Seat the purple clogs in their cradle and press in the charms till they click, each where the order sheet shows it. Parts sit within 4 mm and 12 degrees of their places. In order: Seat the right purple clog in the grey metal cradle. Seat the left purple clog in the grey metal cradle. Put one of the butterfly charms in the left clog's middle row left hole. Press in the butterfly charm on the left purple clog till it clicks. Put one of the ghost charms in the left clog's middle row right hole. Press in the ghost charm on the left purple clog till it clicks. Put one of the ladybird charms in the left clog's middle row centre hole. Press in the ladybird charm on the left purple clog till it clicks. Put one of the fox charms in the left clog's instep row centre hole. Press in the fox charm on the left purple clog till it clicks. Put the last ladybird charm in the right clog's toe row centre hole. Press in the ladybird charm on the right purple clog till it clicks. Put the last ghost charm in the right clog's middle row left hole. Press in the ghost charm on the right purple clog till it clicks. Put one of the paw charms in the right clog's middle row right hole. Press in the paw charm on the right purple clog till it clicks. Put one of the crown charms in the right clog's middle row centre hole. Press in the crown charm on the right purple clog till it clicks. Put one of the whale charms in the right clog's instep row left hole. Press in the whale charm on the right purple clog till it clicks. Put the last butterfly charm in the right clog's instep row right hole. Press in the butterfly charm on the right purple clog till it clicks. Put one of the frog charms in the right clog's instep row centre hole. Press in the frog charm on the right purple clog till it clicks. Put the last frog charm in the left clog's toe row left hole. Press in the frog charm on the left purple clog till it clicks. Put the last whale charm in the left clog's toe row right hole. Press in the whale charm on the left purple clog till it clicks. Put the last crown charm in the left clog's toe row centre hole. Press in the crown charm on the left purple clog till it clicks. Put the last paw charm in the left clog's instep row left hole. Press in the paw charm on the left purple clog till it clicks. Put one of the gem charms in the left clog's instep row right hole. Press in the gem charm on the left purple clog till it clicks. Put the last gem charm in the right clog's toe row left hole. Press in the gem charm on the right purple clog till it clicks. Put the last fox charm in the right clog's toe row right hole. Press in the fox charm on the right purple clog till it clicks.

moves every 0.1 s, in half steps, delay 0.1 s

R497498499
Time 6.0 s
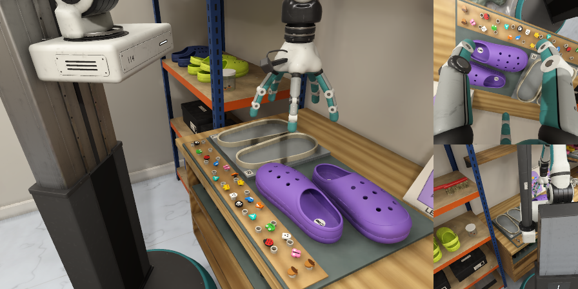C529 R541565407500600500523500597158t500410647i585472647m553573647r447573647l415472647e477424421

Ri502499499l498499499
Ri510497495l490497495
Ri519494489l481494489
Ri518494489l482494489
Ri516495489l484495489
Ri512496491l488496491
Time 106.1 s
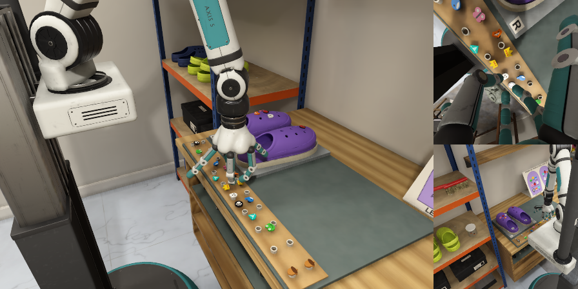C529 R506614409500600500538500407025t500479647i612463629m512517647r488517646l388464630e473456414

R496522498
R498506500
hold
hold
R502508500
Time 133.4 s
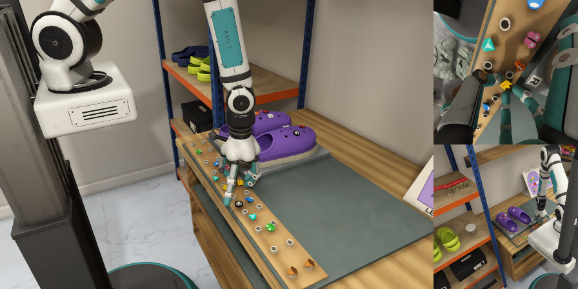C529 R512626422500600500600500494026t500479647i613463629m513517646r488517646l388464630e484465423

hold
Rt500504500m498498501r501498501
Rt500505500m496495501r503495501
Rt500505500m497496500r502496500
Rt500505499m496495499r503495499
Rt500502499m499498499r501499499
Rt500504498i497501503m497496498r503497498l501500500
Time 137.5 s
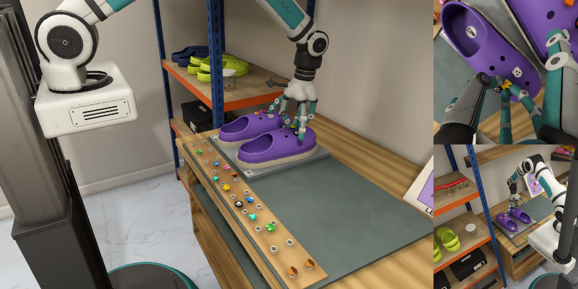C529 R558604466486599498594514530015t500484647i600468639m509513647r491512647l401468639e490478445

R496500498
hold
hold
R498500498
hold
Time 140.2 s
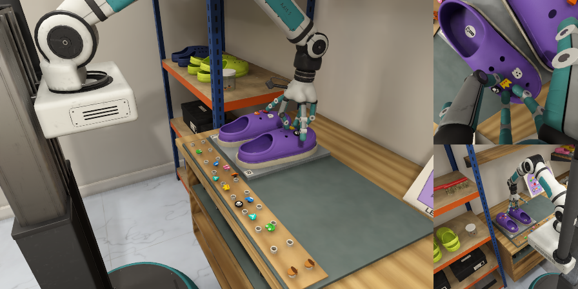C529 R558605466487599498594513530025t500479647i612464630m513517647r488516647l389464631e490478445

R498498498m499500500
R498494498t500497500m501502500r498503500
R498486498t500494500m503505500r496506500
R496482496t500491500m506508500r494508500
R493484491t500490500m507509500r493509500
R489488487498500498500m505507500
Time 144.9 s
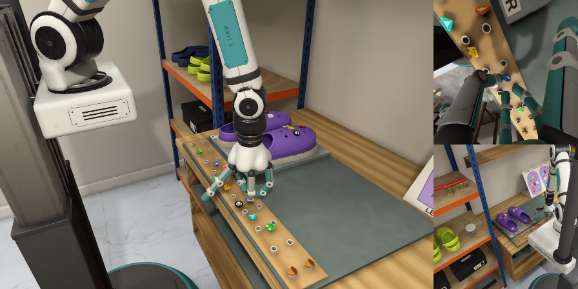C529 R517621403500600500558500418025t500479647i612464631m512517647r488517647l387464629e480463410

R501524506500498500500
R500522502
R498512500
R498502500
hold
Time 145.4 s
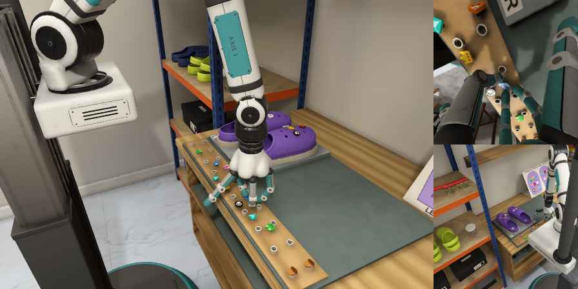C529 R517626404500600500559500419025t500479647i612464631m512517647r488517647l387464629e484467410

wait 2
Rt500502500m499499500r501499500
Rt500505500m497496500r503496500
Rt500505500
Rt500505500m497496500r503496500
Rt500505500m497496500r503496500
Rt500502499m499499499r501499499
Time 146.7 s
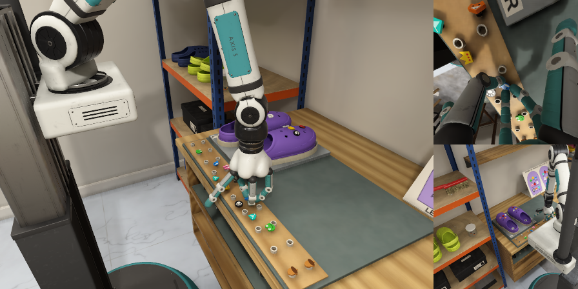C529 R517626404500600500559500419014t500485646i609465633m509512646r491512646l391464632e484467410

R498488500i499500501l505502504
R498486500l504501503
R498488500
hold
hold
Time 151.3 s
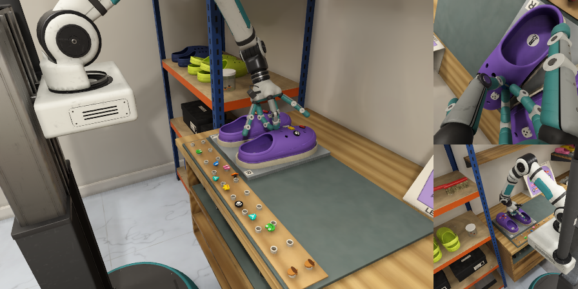C529 R544606470526588460494543590014t500486647i605465636m509512647r490512647l398467638e476470461

R498498498t500499500m501501500r499501500
Rt500499500m501501500
Rt500497500m502503500r498503500
Rt500495500i502499498m502503500l496499497
Ri505499496l493498494
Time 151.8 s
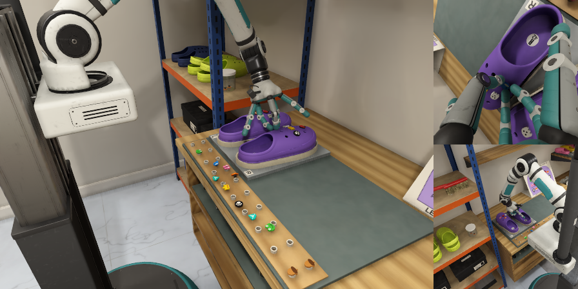C529 R544606470526588460494543590018t500483647i605465636m510514647r489514647l398467638e476470461

Rl491498493
Rt500500499l493498494
Ri504499496
R500496498i503499497l498499498
Ri503499497l498499498
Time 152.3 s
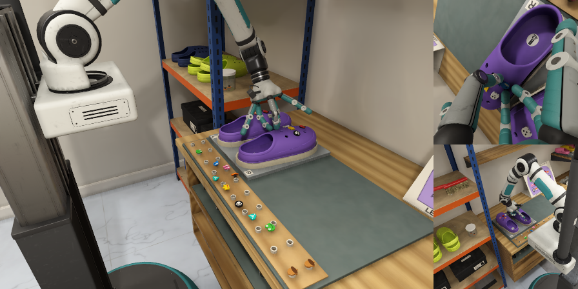C529 R544606470526588460494543590024t500480647i610465632m512516647r488516647l389464631e476470461

hold
hold
R496490502i503499497
R495484506500498502500i503499497
R495488512495484514500
R496498516491472525500
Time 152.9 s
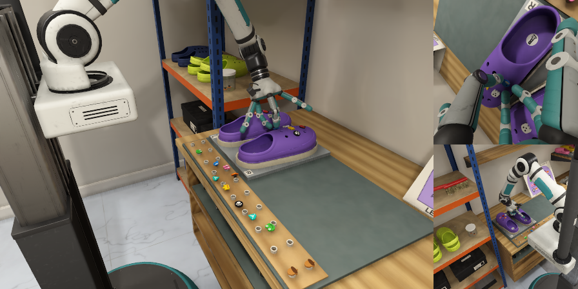C529 R543604471525588460493543590024t500480646i611464631m512516647r488516647l387463629e475469461

R498506516494474523500
R499510510496484516500
R500510500497492508500
R499510494
R499512490
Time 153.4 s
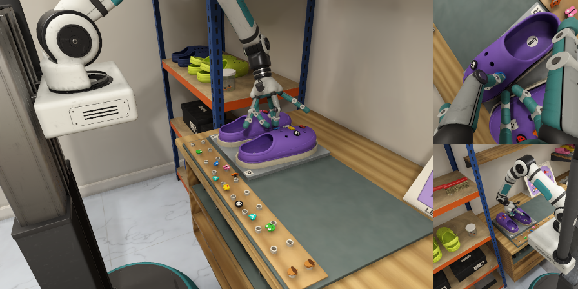C529 R543606475518589459470545584024t500480646i611464631m512516647r488516647l387463629e477472463

R501514490
R501520488t500499501
R501524486
hold
Rt500497503
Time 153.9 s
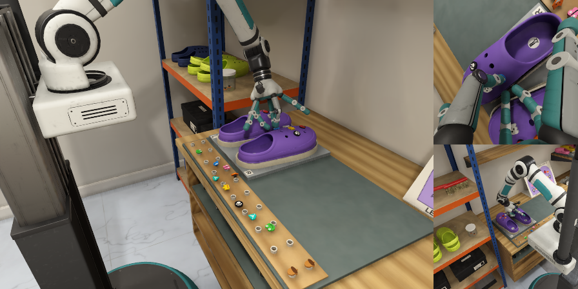C529 R543607474519589458470546584023t500481645i611464631m512516647r488516647l387463629e478473464

hold
Rt500496504
R499520492t500494504m501501499r499501499
R499508494
R493490493506500503500t500493504m501501500
R468466477512504503500t500493504r500501500
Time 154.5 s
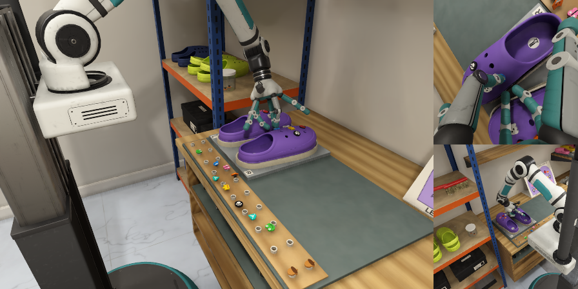C529 R543607474519589458470546584025t500481646i611464631m512517646r487517646l387463629e477473464

R442450460520510504500
R423460442535512512500t500501499
R419484430548514519500t500504498
R421498426548516519500t500504498
R423504426543518516500
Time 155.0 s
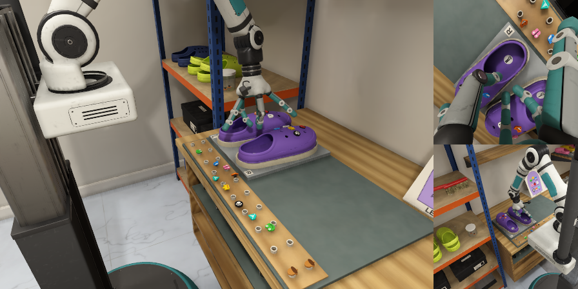C529 R526600461507599484476517596028t500477648i611464631m513518647r488517646l387463629e469456449

R419518426527520511500t500501499
R415534425510520503500
R429560443502516500500
R453582463500512500500
R478576480
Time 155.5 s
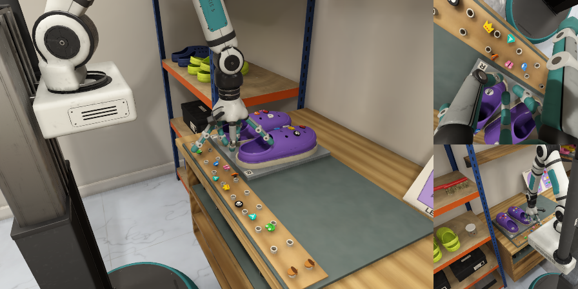C529 R505610444501600500491500600027t500479647i611464631m513518647r488517646l387463629e467452435

R493552493
R498526498
hold
hold
hold
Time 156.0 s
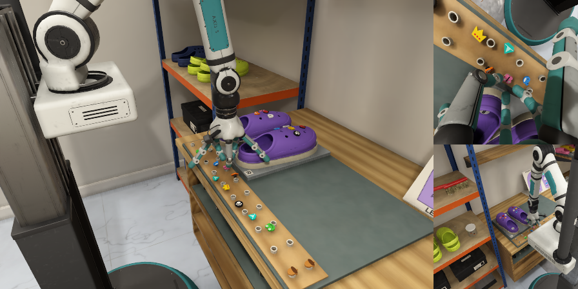C529 R504620443500600500493500600027t500479647i611464631m513518647r488517646l387463629e477459436

R496508500500502500500
R492518499
R494524499
R496522498
R496512498
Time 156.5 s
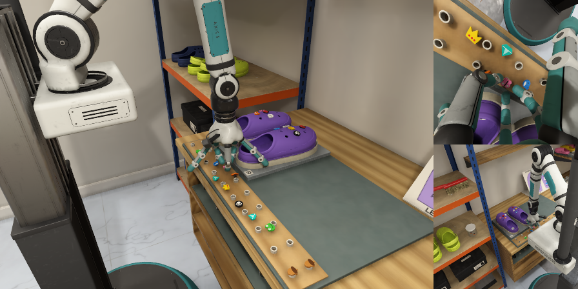C529 R503624443500600500494500600027t500479647i611464631m513518647r488517646l387463629e479462437

hold
hold
hold
Rt500502500i501499498m499498500r500499500
Rt500505500m497496500r502497500
Rt500505500m497496500
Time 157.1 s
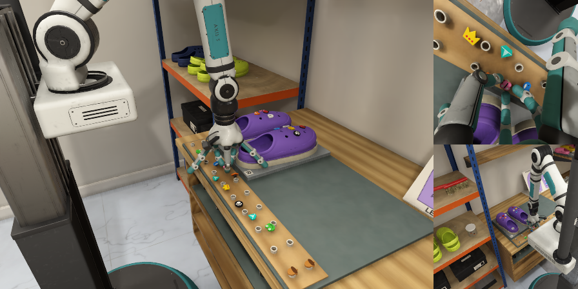C529 R503625443500600500494500600025t500480647i610464631m512517647r488517646l387463629e480463438

Rt500505500i503499497m497495500r503497500
Rt500505500m497495500r503496500
Rt500500499m499499499
Rt500503498i503499497m497497498r501498499l501500501
Rt500505497i500501500m497496497r502498498l505502505
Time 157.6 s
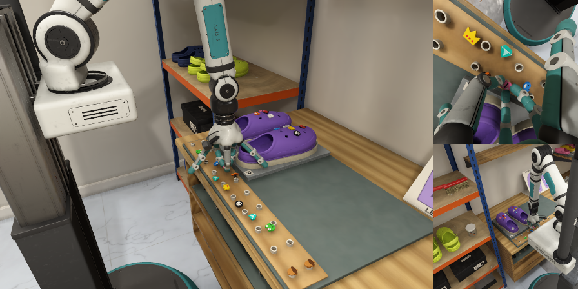C529 R503625443500600500494500600017t500483647i610464632m510513648r490514647l387463629e480463438

R500498498t500505498i498501501m498497498r501499498l506502505
R500484498t500504498l506502505
R502464498i500499500
R512432501i502499498l504502503
R530410503
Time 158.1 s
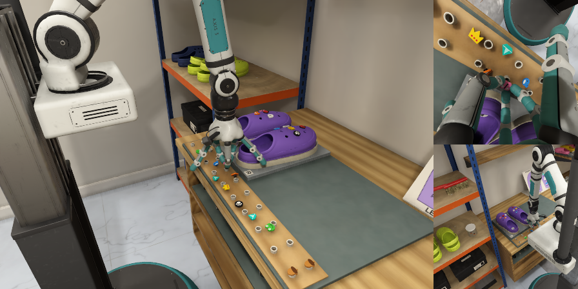C529 R504617443500600500494500600017t500485646i605466636m510513647r489514646l394466635e474457436

R564412506l504501503
R596428510502500502500
R607450511515500508500i503499498m497496498r502498499l502500502
R606468509529502513500l502501501
R604476506540502518500i502500498l501501501
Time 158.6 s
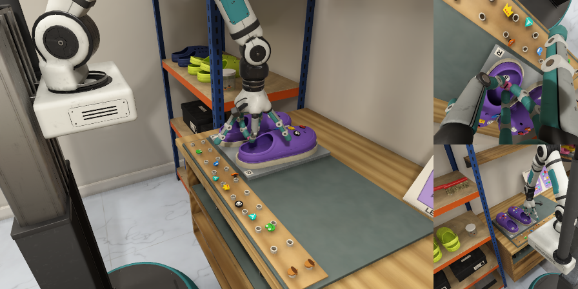C529 R525601446497600507494493600017t500485646i604466637m510513647r490514646l398467638e470453433

R604476506550500521500l499500499
R603482510545500517500i499500500l501500500
R601494516531500509500i496501503l501500500
R566510519516500506500i495502503l502500501
R524524517
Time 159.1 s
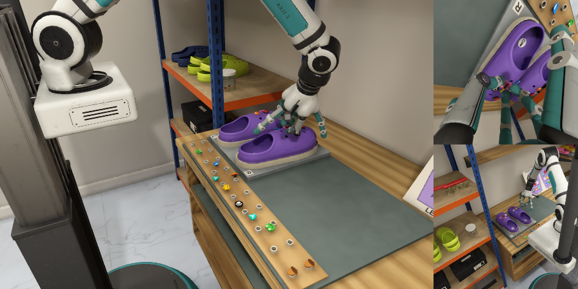C529 R552597450482590540498459591017t500485646i603466637m510513647r490514646l400468639e487469424

R501520510
hold
hold
R498498500
hold
hold
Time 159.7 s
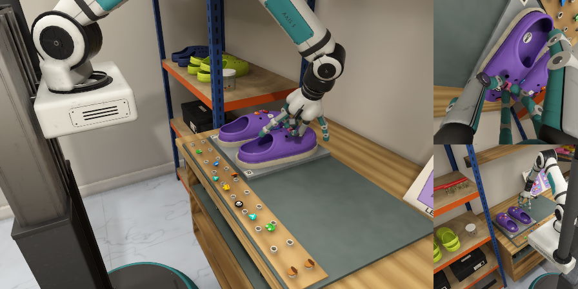C529 R554600452482589541498458591017t500485646i599468639m510513647r490514646l401467639e491474425

R498498500
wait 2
R496504504
R493510505
R489518509500498498500
R489522511
R491520509
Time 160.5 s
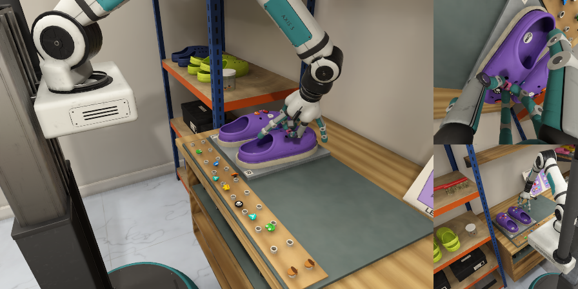C529 R553603453482589541498458591017t500485646i599468639m510513647r490514646l401467639e491475425

R495512506
R498504502498498500500
hold
R498500500500500500500
hold
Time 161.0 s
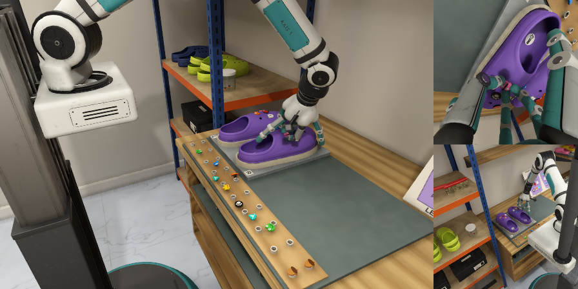C529 R552606455482590540496459591017t500484647i599468639m510513647r490514646l401467639e492476426

Rt500503499m498497498
Rt500501500m499499500r501499500
R498498500t500499500m501500500r500501500
hold
Rm501501500r499501500
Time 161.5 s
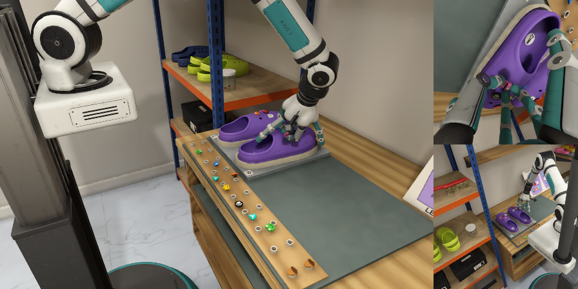C529 R552606455482590540497458591018t500484647i599468639m510514647r489515647l401467639e492477426

Rt500499500r499501500
Rt500497500m502503500r498503500
R498498498t500496500m502504500r498502500
Ri504499498r499501500l496499498
Ri508497495m501502500l492497494
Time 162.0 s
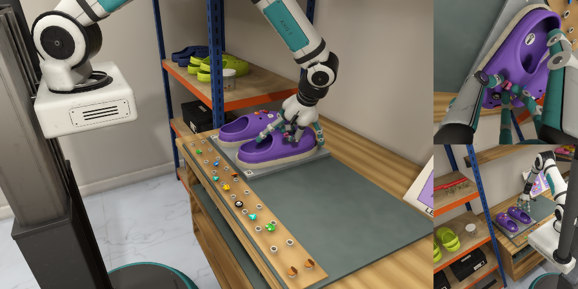C529 R552606455482590540497458591024t500480647i599468639m512516647r488517646l401467639e492476426

Ri510497493l490497493
Ri508497494m500500499l492498493
Ri505498495l494498495
Ri503499497
Ri503499497l498499498
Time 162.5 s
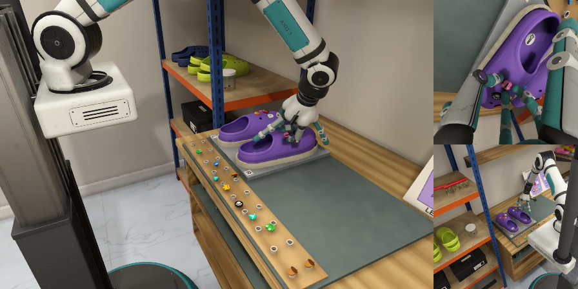C529 R552606455482590540497458591026t500479647i611464631m513518647r487517647l390464631e492476426

Ri502499498
Ri504499496
R498496500l497499497
R500486498
R500474498
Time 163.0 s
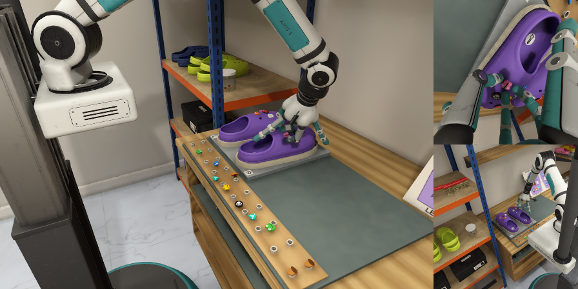C529 R552606455482590540497458591026t500479647i610464632m513518646r487517647l390464632e492476426

R497476510502500500500i502499498
R494486521l498500498
R494498519i503499497
R497506512i503499497
R495512506
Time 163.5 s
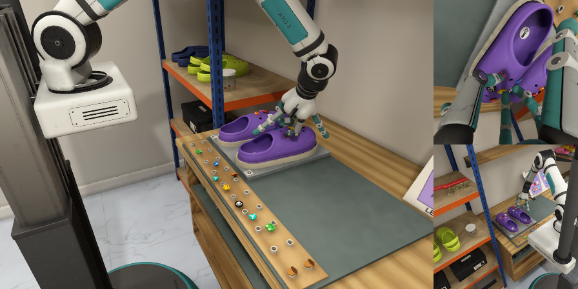C529 R551602458482589541497458591027t500479647i611464631m513518646r487517647l389464631e490474428

R493514505
R491518509t500498501
R491522511
Rt500496502
Rt500494503
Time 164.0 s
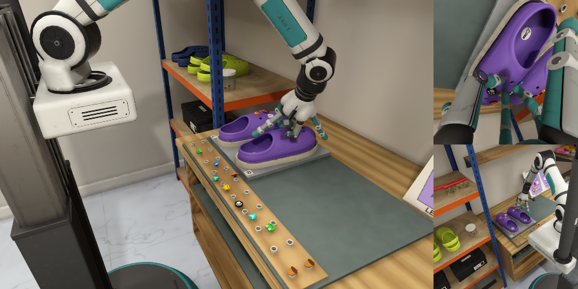C529 R551604458483590540497458591024t500483644i611464631m513518646r487517647l389464631e491475428

Rt500492504
Rt500491505
R493512513t500490505r499501500
R493500509t500489506
R491482507502502502500t500489506
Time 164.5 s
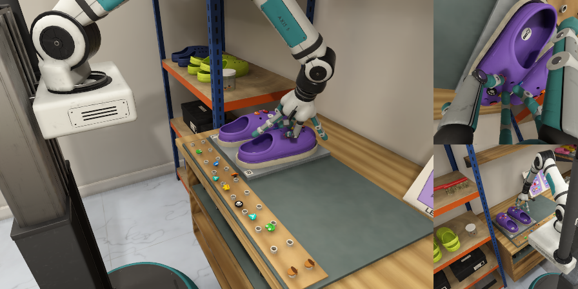C529 R551604458483590540497459591025t500482644i611464631m513518646r487517647l389464631e491475428

R478452502498512504500t500490505
R458432496489524507500
R430452501478536504500t500503498
R407492509468542503500t500506497
R408516513464540498500t500506497
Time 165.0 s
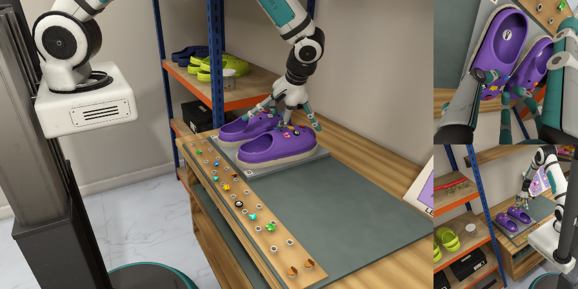C529 R543594459486593535513467594033t500471649i611464631m513518646r487518647l389464631e481462430

R422524514464538496500
R430526513466538495500
R435524511473538493500t500501500
R433524511479540494500
R425526510484544496500
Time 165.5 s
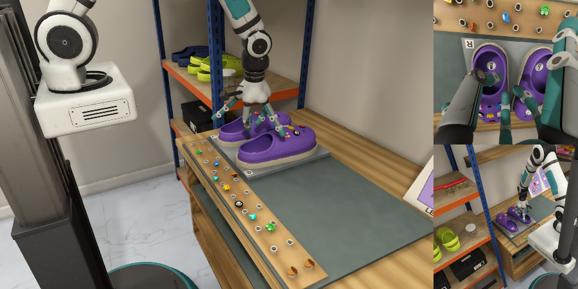C529 R522600462498600507547495588029t500477647i612464630m513518646r487518647l389464631e468453439

R412532511492550499500
R402538512498554500500
R396540514500554500500
R396542514500550500500
R400544512500540502500
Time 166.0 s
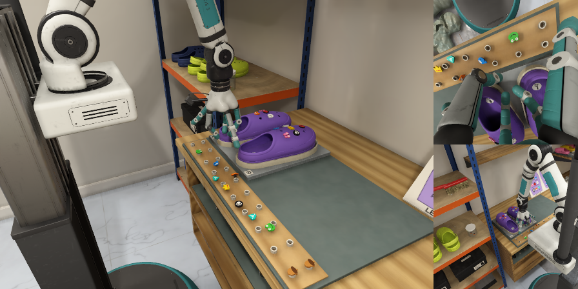C529 R498610466501600500581500558028t500478647i612464630m513518646r487518647l389464631e464452448

R419542508502528502500
R451536503
R478524500
R492510499500500500500
hold
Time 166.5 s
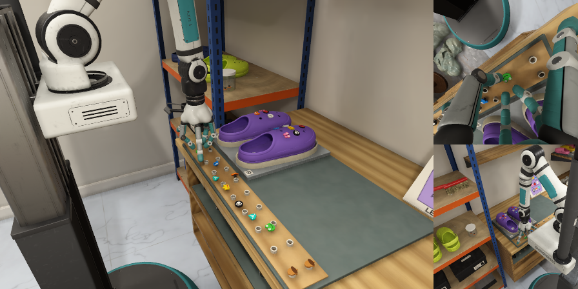C529 R480620468500600500592500540028t500478647i612464630m513518646r487518647l389464631e465457457

hold
hold
hold
hold
R501500494
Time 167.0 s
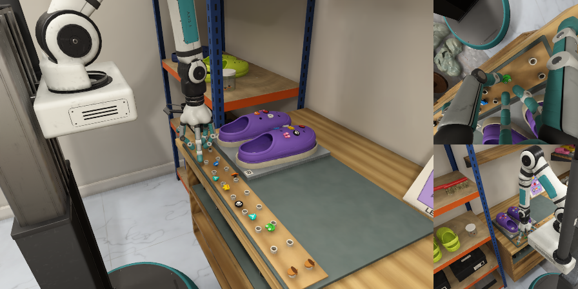C529 R480620468500600500592500540028t500478647i612464630m513518646r487518647l389464631e465457457

hold
R500498496
hold
hold
R498508500
R496518504
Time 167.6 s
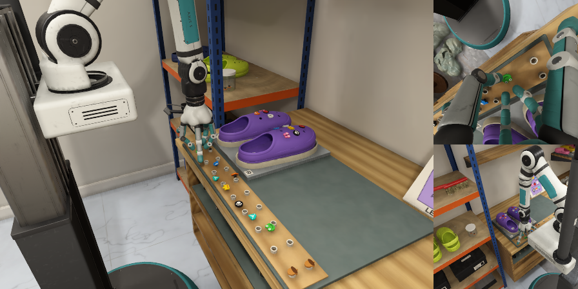C529 R480620468500600500592500540028t500478647i612464630m513518646r487518647l389464631e465457457

R498522504
R498520500
R498512498
hold
hold
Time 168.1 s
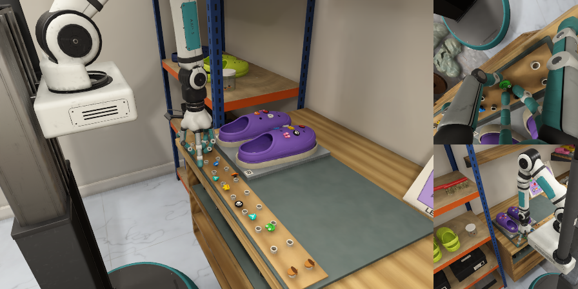C529 R480625469500600500592500540028t500478647i612464630m513518646r487518647l389464631e468462460

hold
Rt500504500i501499499m498497500r502497500l498499498
Rt500505500m498496500r503496500
Rt500505500m498496500r503496500
Rt500505500i501500499m497496500r503496500
Rt500501500m497496500r502498500
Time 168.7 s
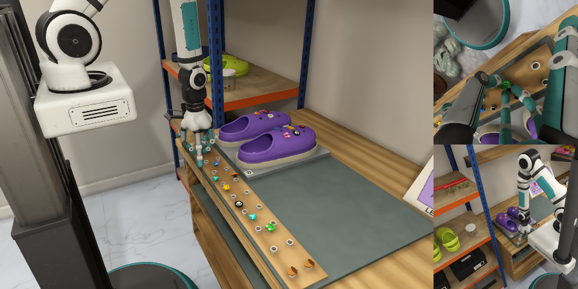C529 R480625469500600500592500540021t500482647i612463630m511515647r489515647l388464630e468462460

Rt500503498m498498498r502498498
Rt500505497i498501502m498498497r502497497l502501502
Ri497501503m499498498l504501504
R498490496t500504498i496501503l505502504
R500474496i497501503r502497499l504501504
R506448497i498501502l504501503
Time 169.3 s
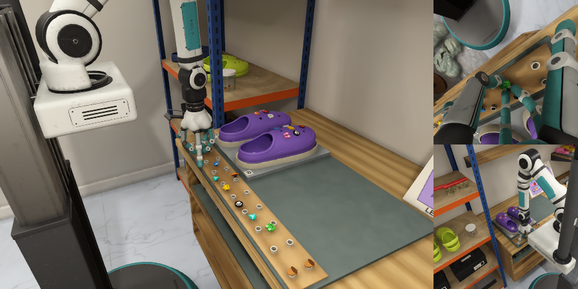C529 R480625469500600500592500540019t500483647i608465633m510514646r489514646l392465633e468461460

R519420496i496501503l505501504
R547410493i498501502l504501503
R582420488
R608440485
R622458484
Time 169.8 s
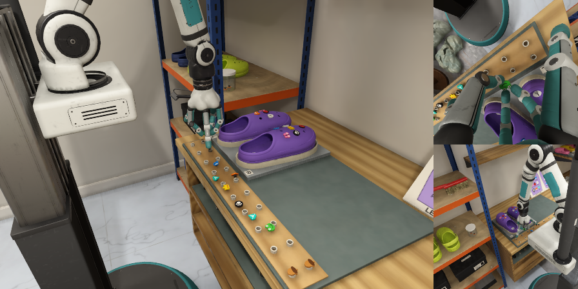C529 R490606468500600500592500540019t500483647i605466636m511514646r489515647l397466638e458449448

R626468485
R626470485498500502500l501501501
R626470485498500502500
R624470482498500502500
R620478484498500502500l500500499
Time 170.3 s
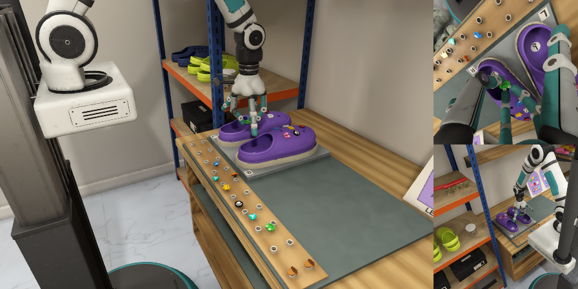C529 R524596464498600499592502540019t500483647i605466636m511514646r489515647l398467638e467453442

R612492485
R584508488500500500500l501500500
R541522492
R510524497
hold
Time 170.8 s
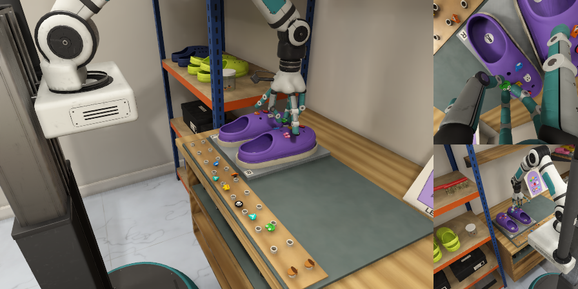C529 R549596461496600499592504540019t500483647i605466636m511514646r489515647l399467638e480464441

hold
hold
hold
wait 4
R496504502500498500500
R495512508498498500500
